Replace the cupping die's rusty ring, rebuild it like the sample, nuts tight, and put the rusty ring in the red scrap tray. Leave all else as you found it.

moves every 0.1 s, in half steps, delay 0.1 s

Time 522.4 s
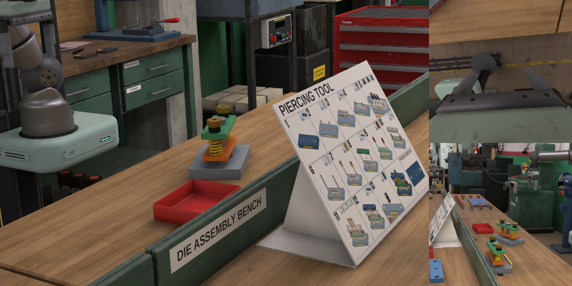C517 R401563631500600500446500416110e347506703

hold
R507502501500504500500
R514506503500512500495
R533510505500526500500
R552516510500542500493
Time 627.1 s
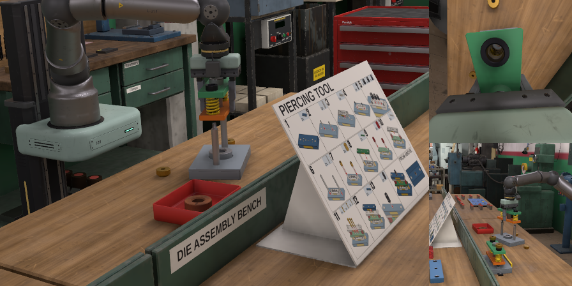C517 R500603660500600500599500483058e412539679

R499494503
R500504504
R501510502
R500510500
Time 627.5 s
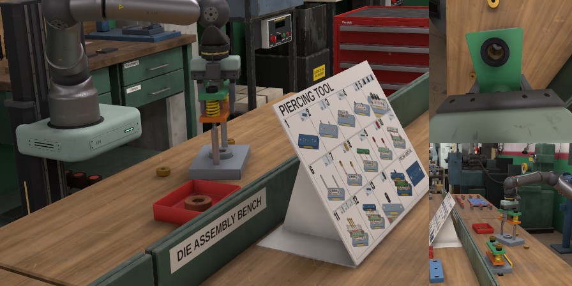C517 R500605660500600501599500483058e412540678

R498512501
R499516503
R499528503
R498538501e503512492
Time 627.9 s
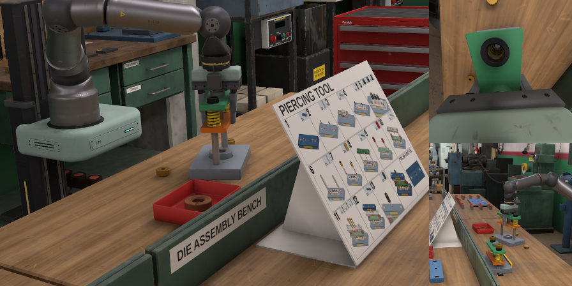C517 R500611660500600500599500483058e412542677

R498540501e503514492
R499534503e504514494
R496520502e502510495
R498508501e501504497
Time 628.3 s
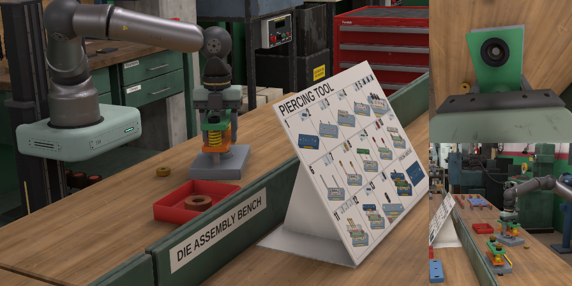C517 R500623660500600500599500483058e413547675

R498502501e502502499
R499500503e502502499
R499494503e503498501
Re501496502
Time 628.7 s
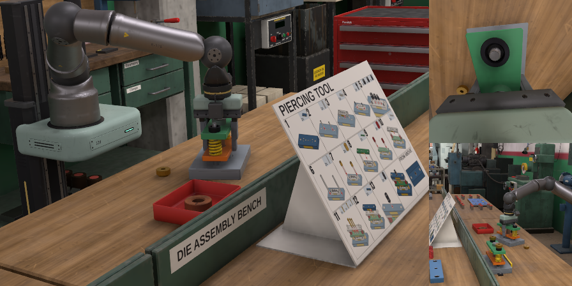C517 R500627660500600500599500483058e413548674

hold
hold
R498486501
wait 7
R498498501500500500520
hold
R498500501
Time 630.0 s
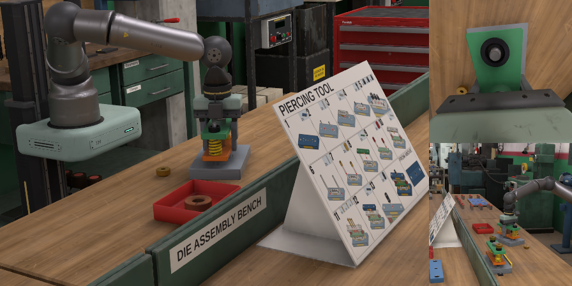C517 R500627660500600500599500483069e413548674

hold
R498502501
R498492501
R498478501
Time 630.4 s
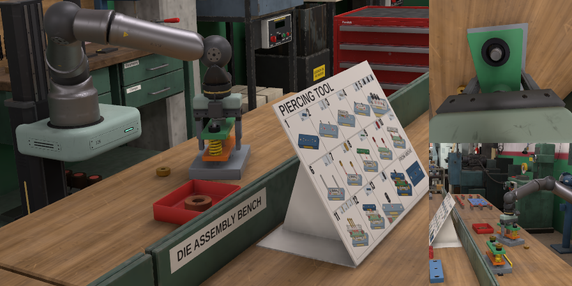C517 R500627660500600500599500483078e413548674

R500458500
R500442500
R500434500
R497434499
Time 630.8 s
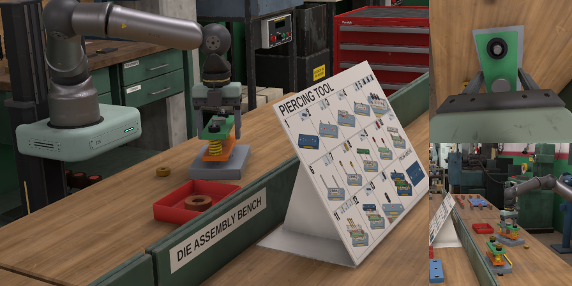C517 R500618660500600500599500483078e412545676

R493442499500502500500
R482452493498504501496
R457464486500508500500
R436476478500510500492
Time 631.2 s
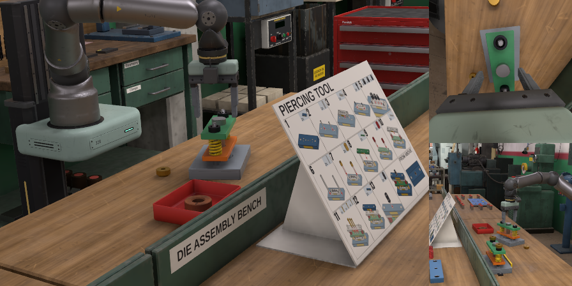C517 R498605660500600500598500482078e410539678

R425486474500512500500
R426498476500512500496
R431524478500514500500
R438550479500514500495
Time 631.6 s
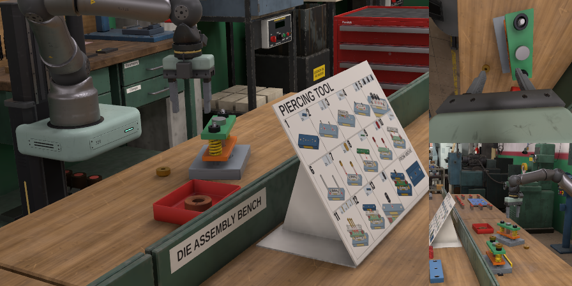C517 R483602654500600500596500473066e396535680

R448578481501516502500
R454594485501518502496
R464590487500516500500
R472572491500512500500
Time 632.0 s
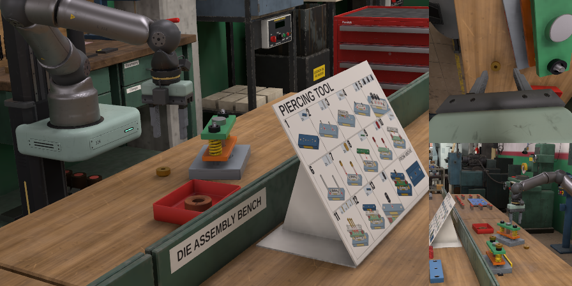C517 R471618650500600500592500461057e387538678

R482550495500508500500
R490530498
R496512500
hold
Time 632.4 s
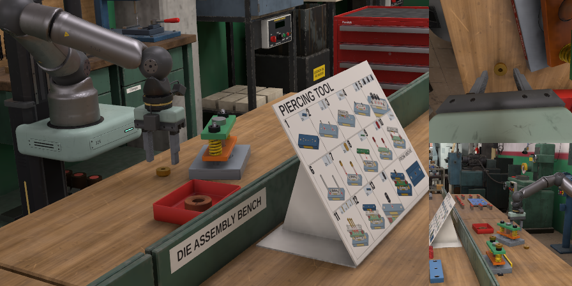C517 R466630649500600500590500455057e385543676

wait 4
R500500500
R502500499
hold
R502502499
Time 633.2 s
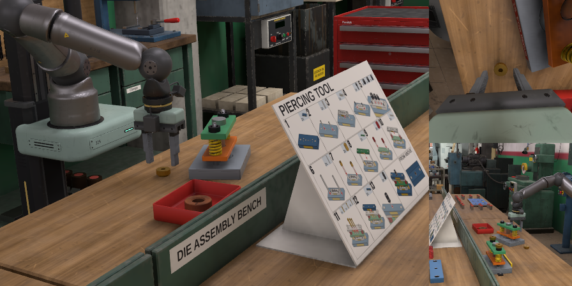C517 R466630649500600500590500456057e385543675

hold
R500500500
hold
R500508500
R499520498
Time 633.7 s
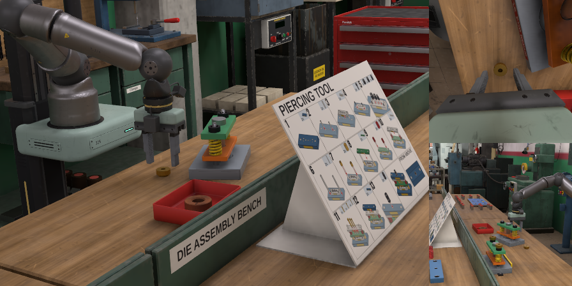C517 R466630649500600500590500456057e385543675

R499528498
R500528500
R500520500
R500510500
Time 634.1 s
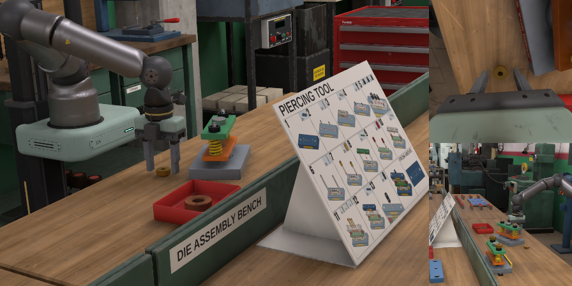C517 R466636649500600500590500456057e385545674

R500502500500502500500
hold
hold
R500500500500500500463
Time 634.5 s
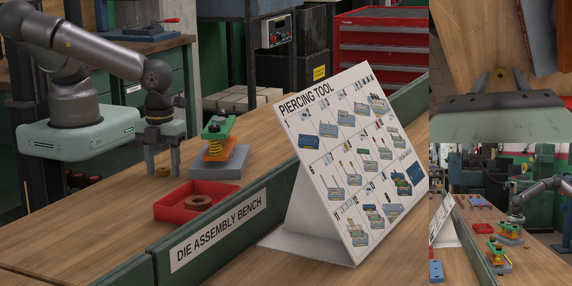C517 R466637649500600500589500455057e386546674

hold
hold
hold
hold
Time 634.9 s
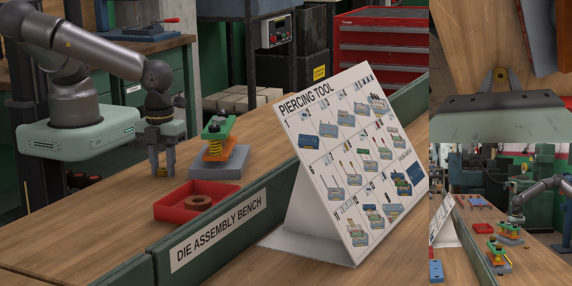C517 R466637648500600500589500455032e386546674

hold
R500488500500498500500
R502474499500492500500
R513460499500476500500
R525448498500458500500
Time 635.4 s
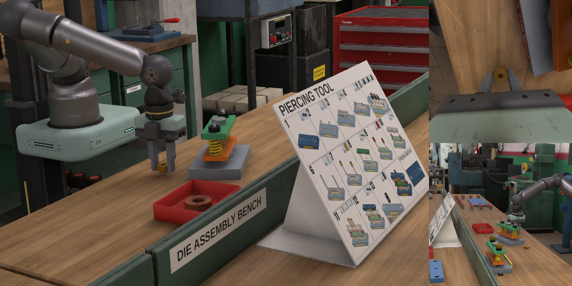C517 R467633648500600500591500460032e385545674

R538432497500438500500
R545420493500422500500
R553412492500410500500
R558408492500404500500
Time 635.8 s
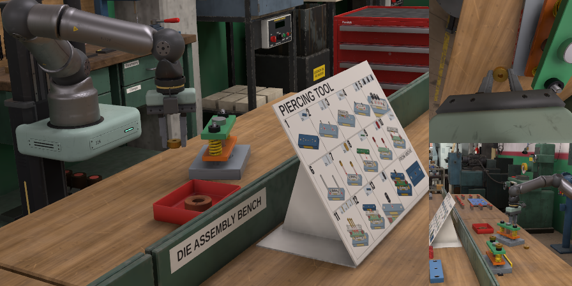C517 R475617647500600500600500510032e389545674

R565420493500406500500
R568442492500412500500
R564466492500426500500
R554484494500442500500
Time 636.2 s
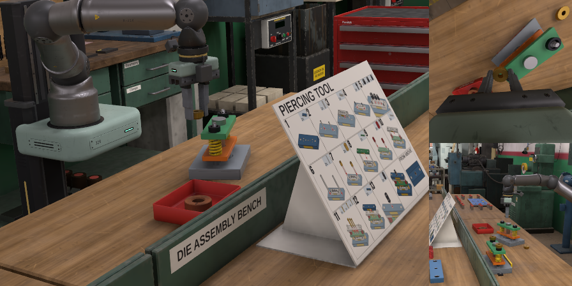C517 R490601646500600500570500571032e402547673

R540494496500460500500
R525498498499476498500
R510500498
hold
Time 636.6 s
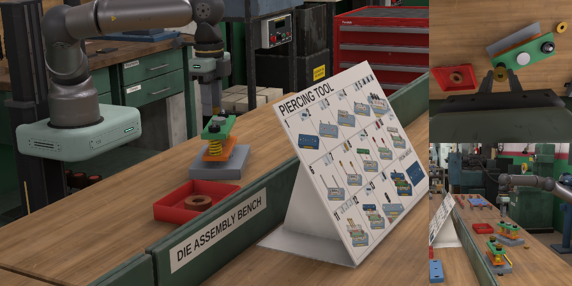C517 R497600645500600500549500587032e412550673

hold
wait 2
R503508501
R503518501
R502522499
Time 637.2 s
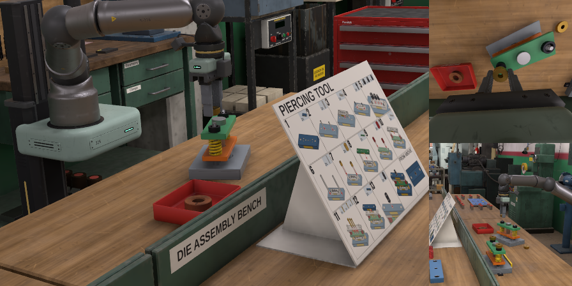C517 R498601645500600500549500587032e412551672

R502520499
R500514500
R500510500
R500506500
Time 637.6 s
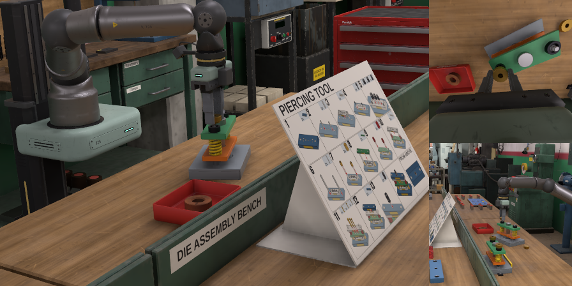C517 R498605645500600500549500587032e412552672

hold
hold
hold
R500502500500508500500
R500502500500538500500
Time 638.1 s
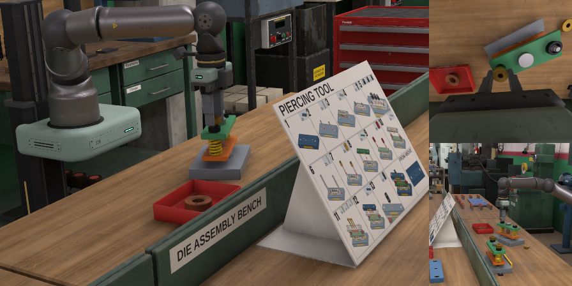C517 R498606645500600500549500587032e412553671

R500502500500568500500
R500502500500590500500
R500502500500602500500
R501502502500606500500
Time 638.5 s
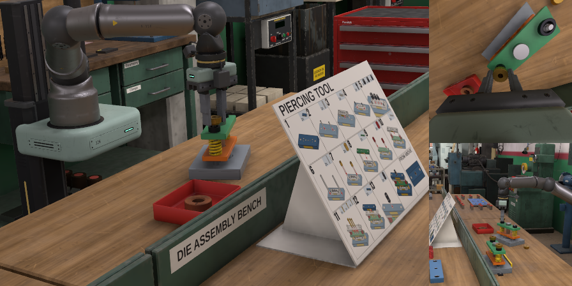C517 R498606644500600500583500556032e412550673

R501502502500608500500
R501502502500608500500
R501502502502608499500
R501502502502608499500
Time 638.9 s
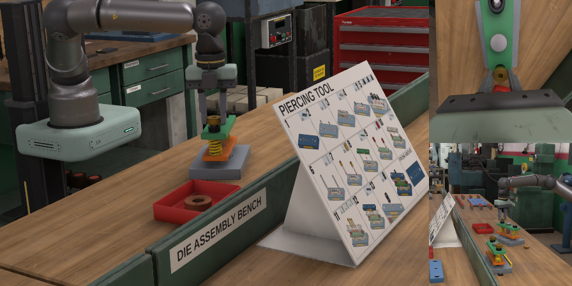C517 R498606644500600500597500477032e413545675

R503502501500606500500e511474519
R503502501500606500500
R503502501500608500500
R503502501500608500500
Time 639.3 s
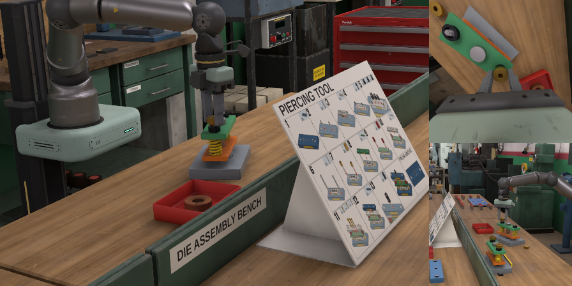C517 R498606645500600500549500413032e414540679

R504502500500608500500
R504502500500608500500
R504502498500608500500e516476521
R504502498500608500500e511484515
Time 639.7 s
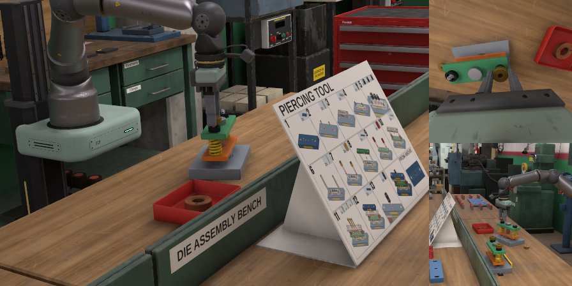C517 R498606645500600500469500405032e417535683

R504502498500608500500e505494507
R504502498500608500500e502502499
R503502497500608500500e501502497
R503502497500608500500e501502497
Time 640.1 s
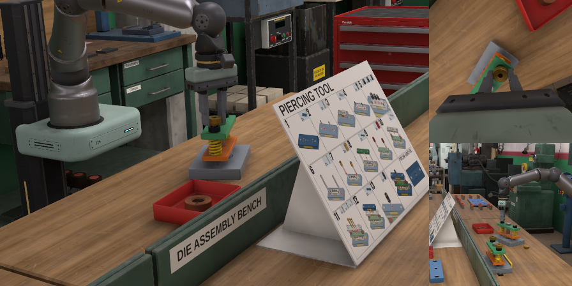C517 R498606645500600500409500458032e418533685

R501502497500606500500e499504498
R501502497500608500500e500502500
R501502497500608500500e499504498
R501502497500608500500e501502497
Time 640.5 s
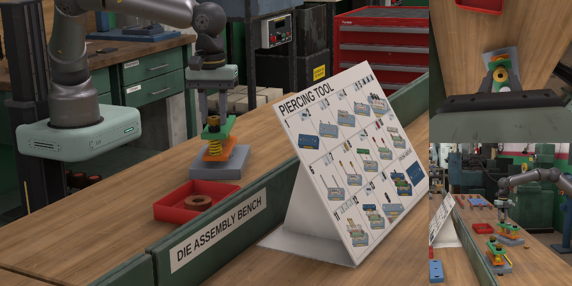C517 R498606645500600500408500539032e418533685

R501502497500606500500e499502498
R499502498500596500500
R499502498500580500500
R499502498500548500500
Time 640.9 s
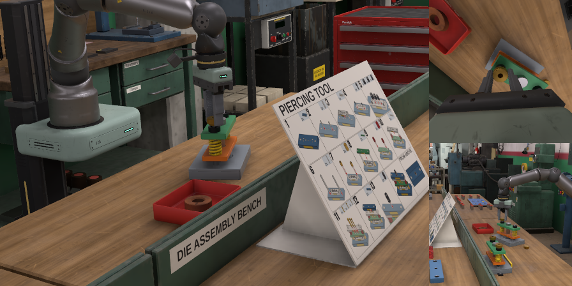C517 R498606645500600500462500593032e418533685

hold
hold
hold
R499502498500498500512
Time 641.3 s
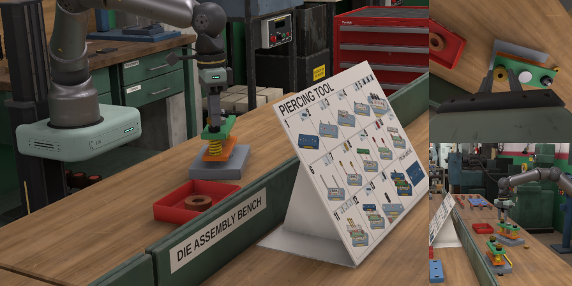C517 R498606645500600500483500599032e419532686

R499502498500490500500
R499502498500462500500
R500500500500432500500
R501500502500410500500
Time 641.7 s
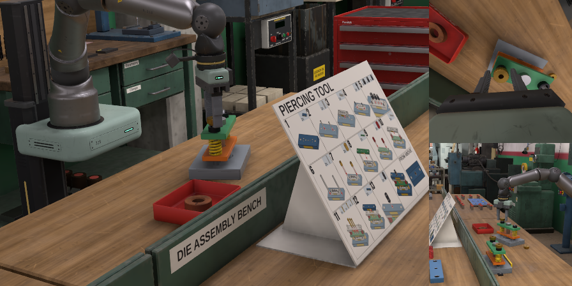C517 R498607644500600500463500593044e418533685

R501500502500396500500
R500500500500392500500
R500500500500390500500
R500500500500390500500
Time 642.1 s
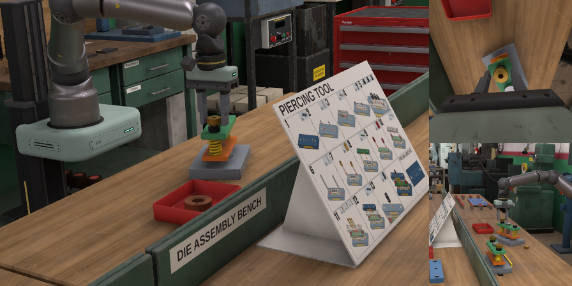C517 R498607645500600500408500540044e416537681

R500500500500390500500
R500500500500392500500
R500500500500392500500
R500500500500392500500
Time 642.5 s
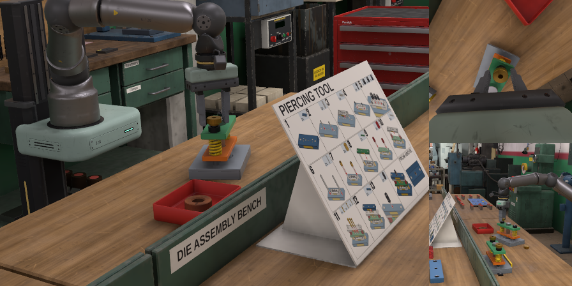C517 R498606645500600500409500458044e413542677

R500500500500390500500
R500500500500392500500
R500500500500392500500
R500500500500390500500
